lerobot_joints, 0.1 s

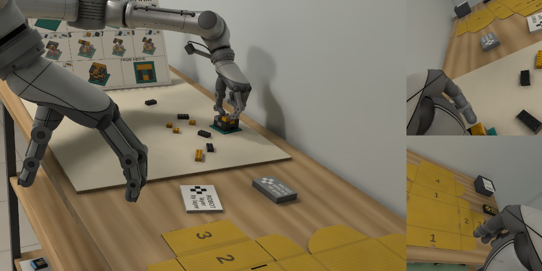R joints 62 110 -49 117 -86 61 -148, 492 -400 280, 0 0 -100, 100 0 0, 104, tips 9 -10 133, 25 112 135, 7 113 135, -11 113 131. L joints 50 66 -44 74 108 -62 -39, 701 434 50, -5 -11 -99, -66 75 -4, 9, tips 17 -33 121, 19 -67 123, 7 -49 68, -11 -47 60. Torso joints 670. Base. Camera 619 -997 598, 2 92 -39, 100 2 8
{"right_j1.pos": 61.5, "right_j2.pos": 110.1, "right_j3.pos": -48.7, "right_j4.pos": 117.5, "right_j5.pos": -86.1, "right_j6.pos": 60.6, "right_j7.pos": -147.9, "right_grip.pos": 100, "right_thumb_x.pos": 8.8, "right_thumb_y.pos": -10.0, "right_thumb_z.pos": 133.1, "right_index_x.pos": 24.9, "right_index_y.pos": 112.2, "right_index_z.pos": 134.9, "right_middle_x.pos": 6.5, "right_middle_y.pos": 112.7, "right_middle_z.pos": 135.3, "right_ring_x.pos": -11.4, "right_ring_y.pos": 113.1, "right_ring_z.pos": 131.3, "left_j1.pos": 50.4, "left_j2.pos": 66.3, "left_j3.pos": -44.4, "left_j4.pos": 74.1, "left_j5.pos": 108.2, "left_j6.pos": -62.1, "left_j7.pos": -39.1, "left_grip.pos": 8, "left_thumb_x.pos": 16.9, "left_thumb_y.pos": -33.3, "left_thumb_z.pos": 121.3, "left_index_x.pos": 18.8, "left_index_y.pos": -67.5, "left_index_z.pos": 122.5, "left_middle_x.pos": 6.8, "left_middle_y.pos": -48.9, "left_middle_z.pos": 67.7, "left_ring_x.pos": -10.8, "left_ring_y.pos": -46.9, "left_ring_z.pos": 60.1, "t1.pos": 669.6, "forward.pos": 0.0, "left.pos": 0.0, "turn_left.pos": 0.0}

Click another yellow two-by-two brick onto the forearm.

{"right_j1.pos": 61.5, "right_j2.pos": 110.1, "right_j3.pos": -48.7, "right_j4.pos": 117.5, "right_j5.pos": -86.1, "right_j6.pos": 60.5, "right_j7.pos": -147.9, "right_grip.pos": 100, "right_thumb_x.pos": 8.8, "right_thumb_y.pos": -9.9, "right_thumb_z.pos": 133.1, "right_index_x.pos": 24.9, "right_index_y.pos": 112.2, "right_index_z.pos": 134.9, "right_middle_x.pos": 6.5, "right_middle_y.pos": 112.7, "right_middle_z.pos": 135.4, "right_ring_x.pos": -11.4, "right_ring_y.pos": 113.0, "right_ring_z.pos": 131.4, "left_j1.pos": 50.4, "left_j2.pos": 66.2, "left_j3.pos": -44.4, "left_j4.pos": 74.0, "left_j5.pos": 108.2, "left_j6.pos": -62.1, "left_j7.pos": -39.1, "left_grip.pos": 9, "left_thumb_x.pos": 17.0, "left_thumb_y.pos": -32.7, "left_thumb_z.pos": 122.5, "left_index_x.pos": 18.5, "left_index_y.pos": -68.5, "left_index_z.pos": 123.7, "left_middle_x.pos": 6.8, "left_middle_y.pos": -48.2, "left_middle_z.pos": 74.0, "left_ring_x.pos": -10.8, "left_ring_y.pos": -45.7, "left_ring_z.pos": 65.9, "t1.pos": 669.6, "forward.pos": 0.0, "left.pos": 0.0, "turn_left.pos": 0.0}
